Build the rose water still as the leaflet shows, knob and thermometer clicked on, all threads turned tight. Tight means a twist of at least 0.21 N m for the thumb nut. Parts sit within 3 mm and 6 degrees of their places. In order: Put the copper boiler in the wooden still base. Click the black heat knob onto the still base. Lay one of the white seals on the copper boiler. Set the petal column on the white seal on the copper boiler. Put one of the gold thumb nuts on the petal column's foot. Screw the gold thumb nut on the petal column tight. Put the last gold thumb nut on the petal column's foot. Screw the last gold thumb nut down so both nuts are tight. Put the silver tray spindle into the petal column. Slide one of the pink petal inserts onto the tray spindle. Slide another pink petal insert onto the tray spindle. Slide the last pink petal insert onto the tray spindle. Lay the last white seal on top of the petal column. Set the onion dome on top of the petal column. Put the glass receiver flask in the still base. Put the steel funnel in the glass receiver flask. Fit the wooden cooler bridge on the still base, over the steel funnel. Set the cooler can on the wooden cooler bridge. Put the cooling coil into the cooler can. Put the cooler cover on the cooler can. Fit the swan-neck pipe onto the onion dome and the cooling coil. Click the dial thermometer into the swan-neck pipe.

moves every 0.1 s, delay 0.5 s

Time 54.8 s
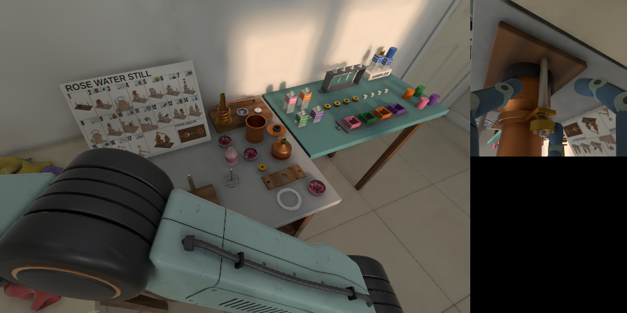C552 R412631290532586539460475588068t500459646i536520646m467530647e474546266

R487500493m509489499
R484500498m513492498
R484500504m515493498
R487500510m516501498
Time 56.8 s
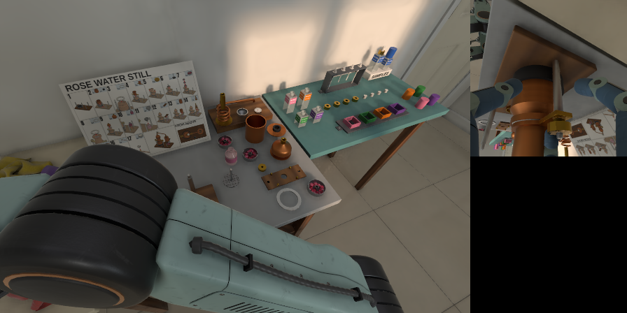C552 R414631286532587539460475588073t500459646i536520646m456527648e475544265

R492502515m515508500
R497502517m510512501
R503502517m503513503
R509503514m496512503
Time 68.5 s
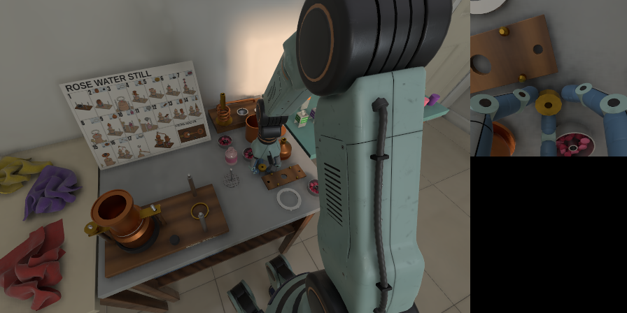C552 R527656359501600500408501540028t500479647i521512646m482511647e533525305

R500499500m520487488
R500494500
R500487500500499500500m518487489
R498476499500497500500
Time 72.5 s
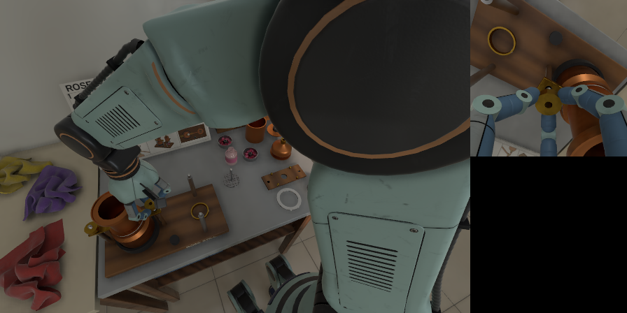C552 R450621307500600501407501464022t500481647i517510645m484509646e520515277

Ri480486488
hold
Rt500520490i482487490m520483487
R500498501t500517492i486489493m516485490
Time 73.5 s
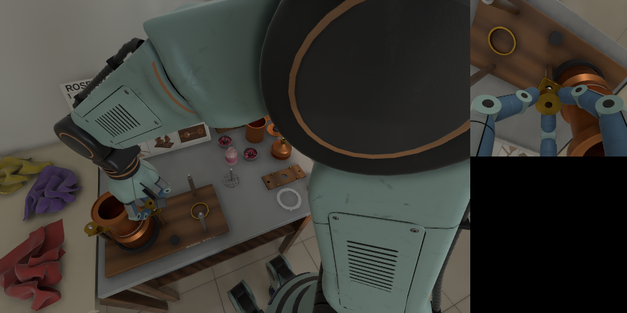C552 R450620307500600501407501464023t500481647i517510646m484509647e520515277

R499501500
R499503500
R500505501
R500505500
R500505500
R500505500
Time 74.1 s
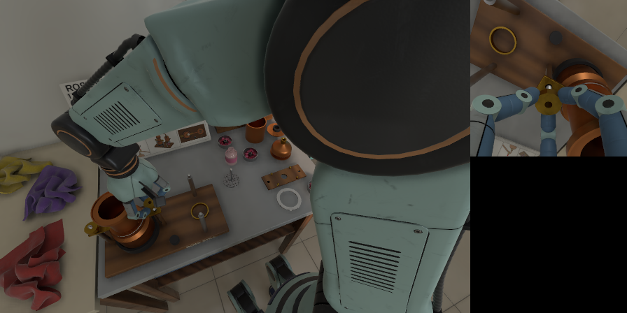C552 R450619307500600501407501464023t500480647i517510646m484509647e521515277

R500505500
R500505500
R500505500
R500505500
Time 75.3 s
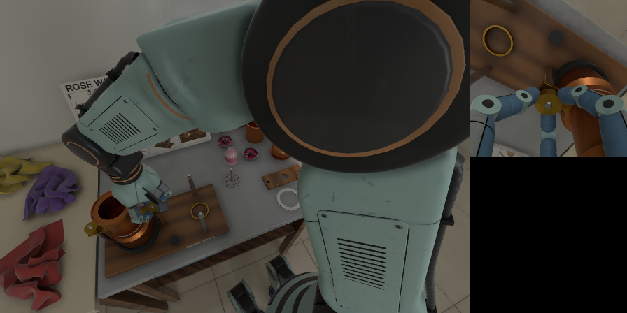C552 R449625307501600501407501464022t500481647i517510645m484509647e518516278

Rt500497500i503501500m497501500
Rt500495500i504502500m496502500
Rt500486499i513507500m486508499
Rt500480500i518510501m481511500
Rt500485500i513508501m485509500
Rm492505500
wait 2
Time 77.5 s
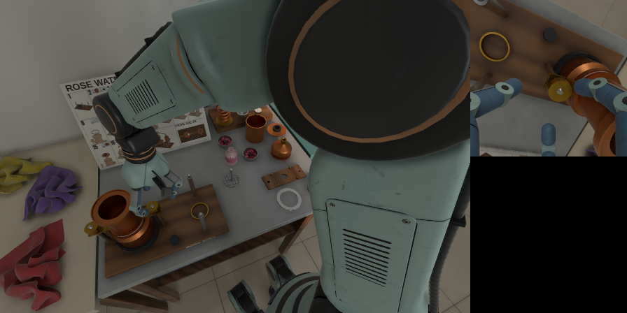C552 R452621313489598485402486483066t500459647i535520647m464521647e522516280

R499508509488510503500
R498511509489509503500
R499514505493506502500
R500516502
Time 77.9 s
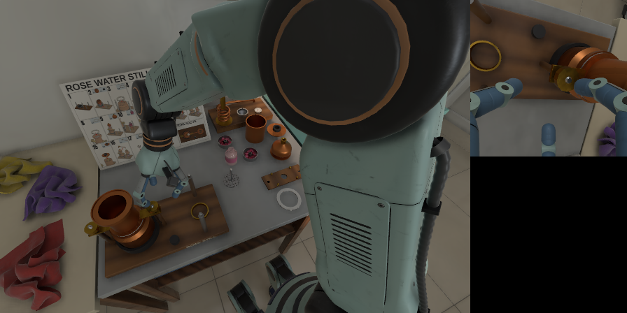C552 R452623316479594473402478502066t500459647i535521647m464521647e522517284

R500511500
hold
hold
hold
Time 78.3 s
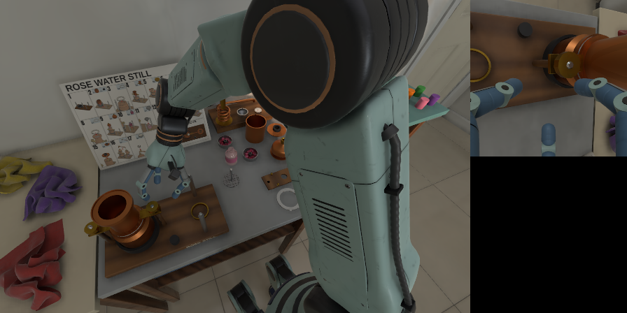C552 R452627320469587461405475520066t500459647i535521647m464521647e519521291

R509500497
R518500494
R519500493
R514500491i502497500
R510501488i506494500
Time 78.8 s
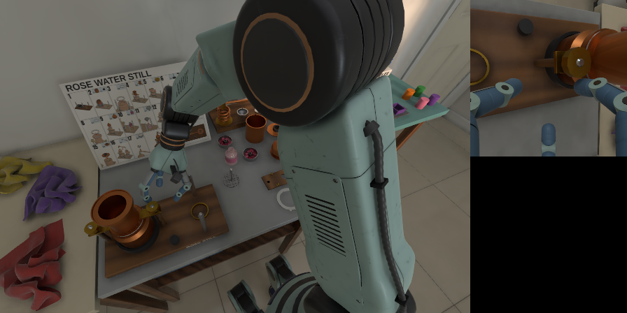C552 R452631320469587461405475521066t500459647i535521647m464521647e517523293

R506501485i509494501
R500502483i513495502
R493502484i514500503
R488501489i513504502
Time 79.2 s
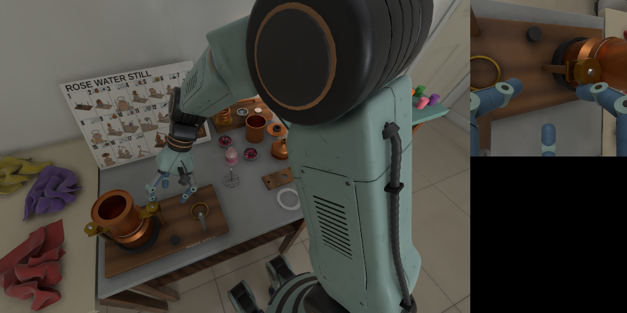C552 R458630318468587461406475521065t500459647i529526646m464521647e521520290

R485500495i510505502
R486500501i507504501
R488500505i503503500
R491500510i496501499
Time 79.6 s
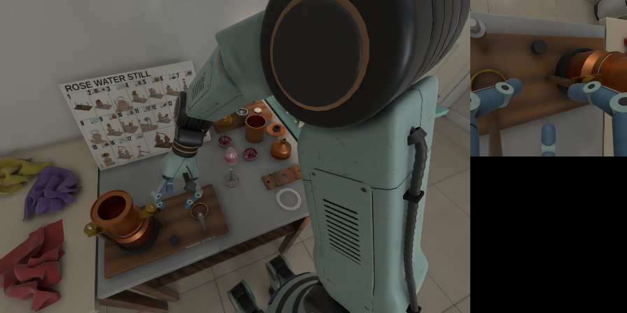C552 R459631313468586461405475521062t500459647i532514645m464521647e522518288

R495500513i493500499
R501500514i491500499
R506500514i488499499
R511500511i486497499
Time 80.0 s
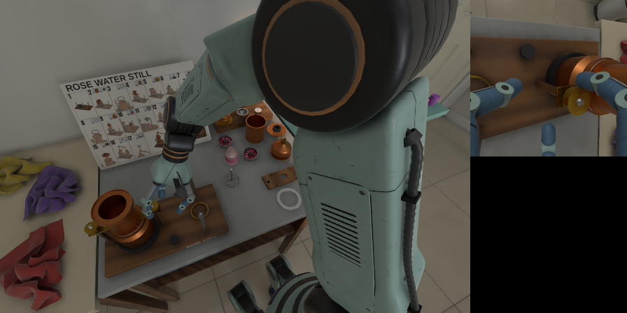C552 R455631311469587461405475520070t500459647i543518647m464521647e521519288

R515500505i486493498
R516500499i489491498
R514500493i494490499
R510501489i500491500
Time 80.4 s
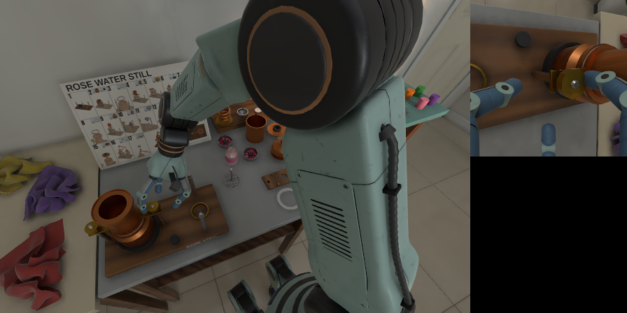C552 R453631316469587461405476520073t500459647i545525647m464521647e519521292

R506501486i504493501
R500501485i507497501
R494501486i510499502
R489501489i511503502
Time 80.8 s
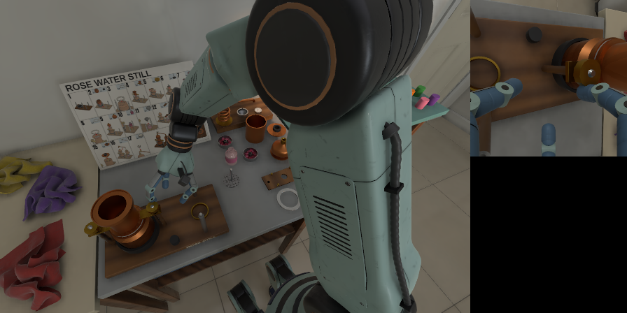C552 R457631318469587461405475521065t500459647i529525645m464521647e520520291

R486501493i512507503
R486500500i509510502
R487500506i506511502
R490500511i502510501
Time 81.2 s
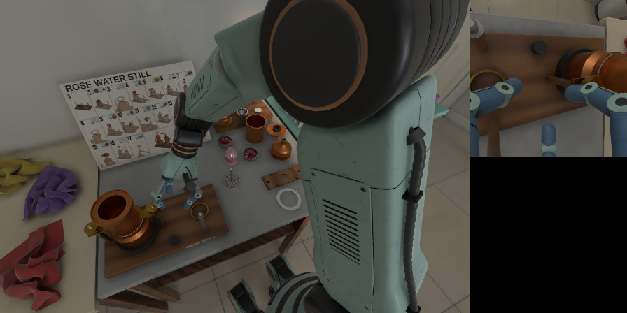C552 R459631314469586461405475521058t500459647i525514644m464521647e522519288

R495500514i497508500
R501500514i495503499
R506500513i491502499
R510499510i490498499
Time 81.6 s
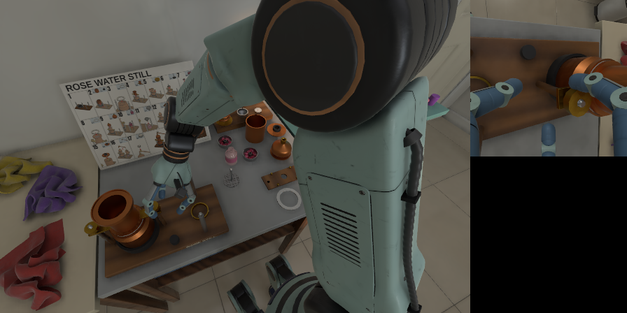C552 R455631311469587461405475520067t500459647i539513647m464521647e520519288

R514499506i489494498
R515500500i489492498
R514500494i493489499
R511501488i498488500
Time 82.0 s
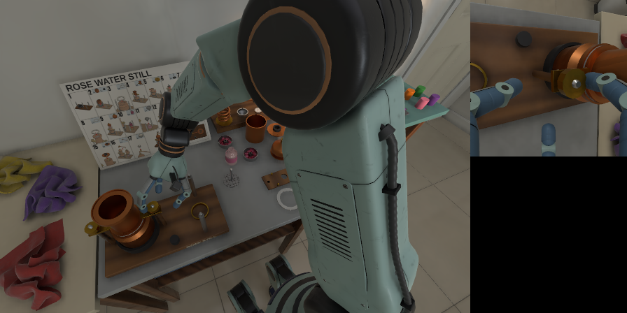C552 R453631316469587461405475520074t500459647i545526648m464521647e519521291

R507501485i503489501
R501502484i508491501
R494502485i510498502
R489501489i512502503
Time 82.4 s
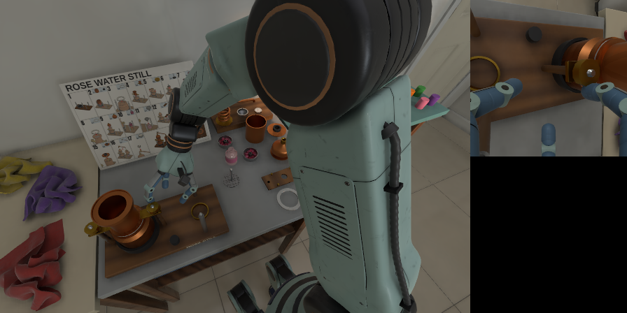C552 R457631318469587461405475521067t500459647i530529645m464521647e521520290

R486501494i511506503
R485501500i511507502
R487500506i507508501
R490500511i503508501
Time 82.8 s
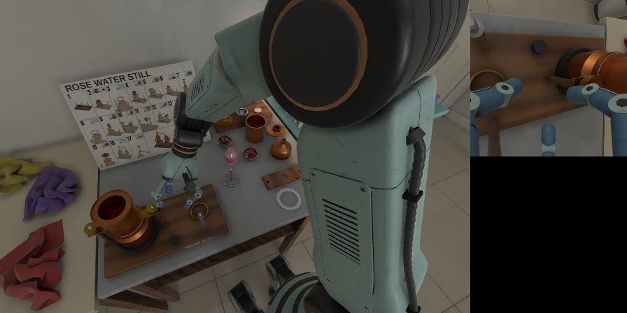C552 R459631314468586461406475521059t500459647i525515644m464521647e522519288

R495500513i498507500
R501499514i494505500
R506499514i491502499
R511499511i487500499
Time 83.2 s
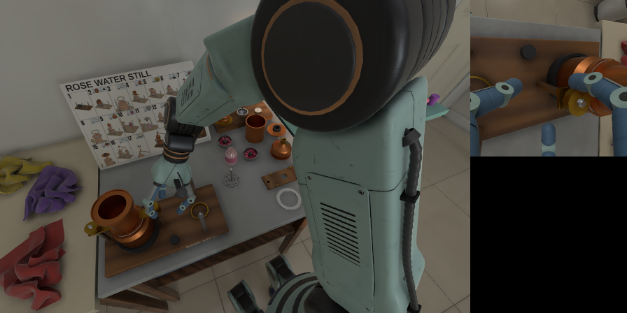C552 R455631311469587461405475520066t500459647i539512646m464521647e520519289

R514499506i486496498
R516500500i486492498
R514500494i490491498
R511501489i495490499
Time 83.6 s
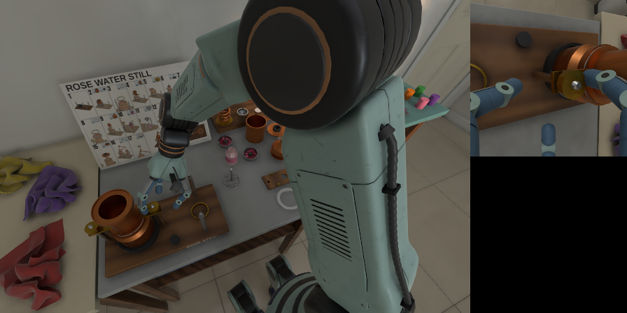C552 R453631315469587461405476520074t500459647i548524648m464521647e519521291

R506501485i501492501
R500501485i505493502
R495502485i510495503
R489503487i515499504
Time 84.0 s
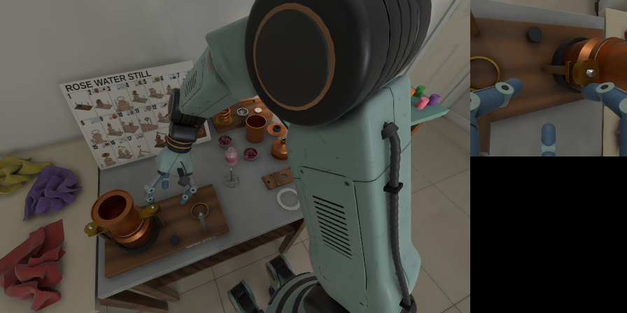C552 R458631318469587461405475521067t500459647i530529645m464521647e521520291

R485503491i519503505
R484502499i518509504
R486501506i512512503
R490500511i506511501
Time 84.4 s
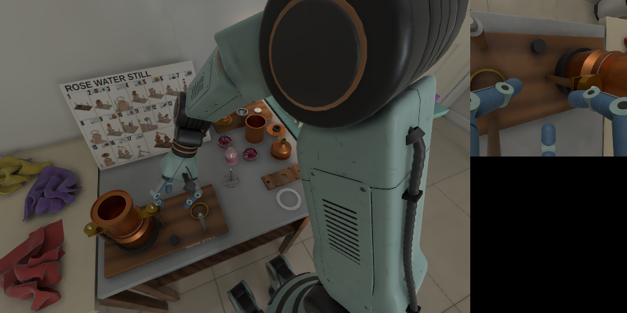C552 R459630313468586461406475521057t500459647i520517643m464521647e522519288

R494500513i500509500
R499500516i495506500
R503500516i494501499
R504499510i490499499
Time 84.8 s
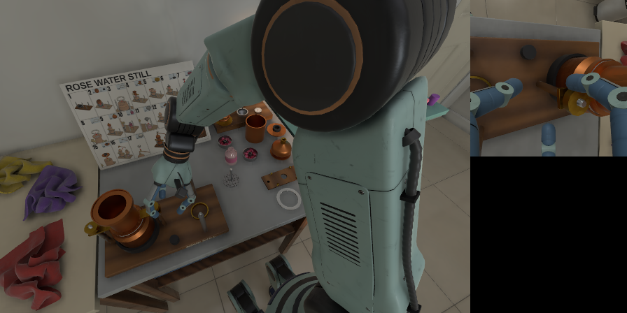C552 R454631311469587461405475520068t500459647i541513647m464521647e520520289

R502500503i489496499
Ri491495499
R500500500i494495499
Ri496496499
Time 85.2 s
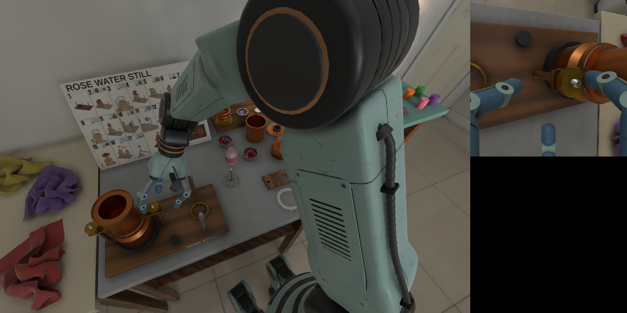C552 R452631316469587461405475520074t500459647i547524648m464521647e518521292

R503500500i497496500
R505500499i499497500
R506500499
R506500499i501496500
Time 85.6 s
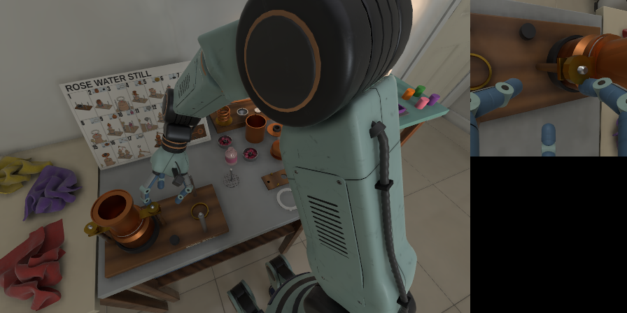C552 R453631319469587461405475521067t500459647i535523647m464521647e518522293

R507500499i502495500
R507500498i503495500
R507500496i504495500
R506501495
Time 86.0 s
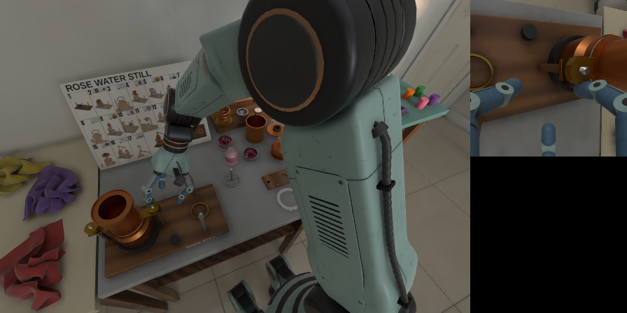C552 R454631319469587461405475521065t500459647i532522646m464521647e519522292

R506501495i507495501
R505501494i509496502
R504501493i511496502
R503501492i513496502
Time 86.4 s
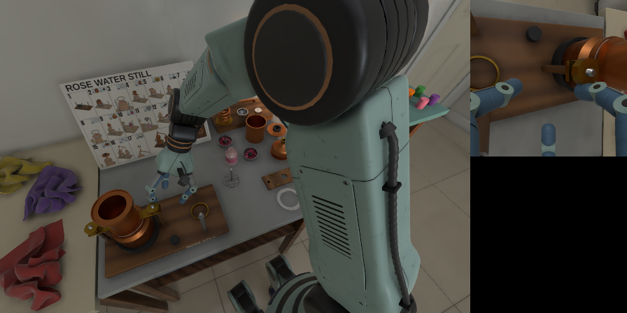C552 R456631319469587461405475521064t500459647i530523646m464521647e520521292

R502501492i514498502
R501501492i513502502
R499501493i513504501
R497500493i508506501
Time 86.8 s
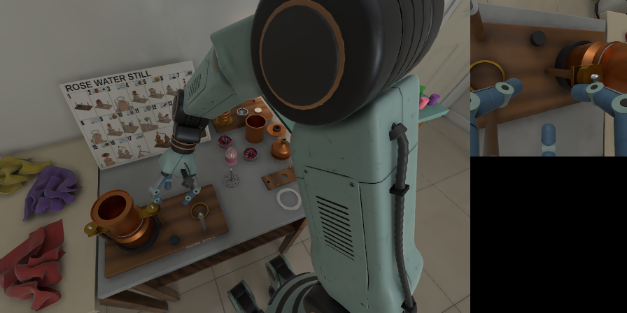C552 R458631317468586461406475521062t500459647i528520645m464521647e521520290

R497500494i503506500
R497500495i500506500
R497500496i497504500
R496500497i497501500
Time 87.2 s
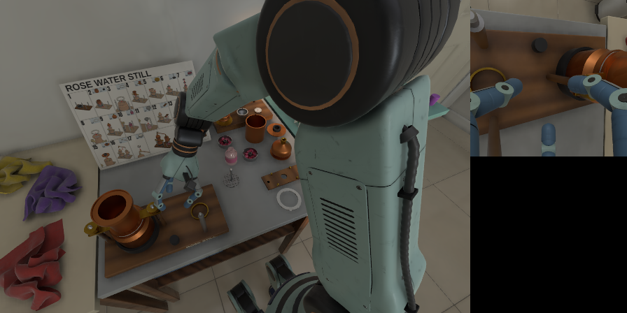C552 R460631314469586461405475521067t500459647i540514647m464521647e522519289

R495500498i495501500
R494500498i495501499
R494500499i494501499
R494500501i494502499
